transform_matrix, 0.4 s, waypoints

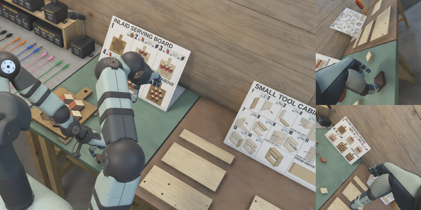R 503 -62 415, 0 0 -100, 100 0 0, 81, tips 13 -10 103, 18 89 104, 3 90 105, -11 90 102. L 429 57 53, 0 -1 -100, -77 64 0, 24, tips 12 -14 104, 13 -65 105, 5 -36 62, -9 -33 55. Base. Camera -133 -423 1145, 61 29 -73, 53 -84 10
right matrix: 0.000 1.000 -0.002 0.503 1.000 0.000 -0.001 -0.062 -0.001 -0.002 -1.000 0.415; gripper: 0.081; thumb: 0.013 -0.010 0.103; index: 0.018 0.089 0.104; middle: 0.003 0.090 0.105; ring: -0.011 0.090 0.102
left matrix: -0.640 -0.768 -0.002 0.429 -0.768 0.640 -0.007 0.057 0.007 -0.003 -1.000 0.053; gripper: 0.024; thumb: 0.012 -0.014 0.104; index: 0.013 -0.065 0.105; middle: 0.005 -0.036 0.062; ring: -0.009 -0.033 0.055
base: 0.000 0.000 0.000

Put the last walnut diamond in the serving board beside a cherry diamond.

right matrix: 0.000 1.000 -0.001 0.504 1.000 0.000 -0.001 -0.063 -0.001 -0.001 -1.000 0.415
left matrix: -0.638 -0.770 -0.002 0.429 -0.770 0.638 -0.005 0.057 0.006 -0.002 -1.000 0.023; gripper: 0.023; thumb: 0.012 -0.015 0.104
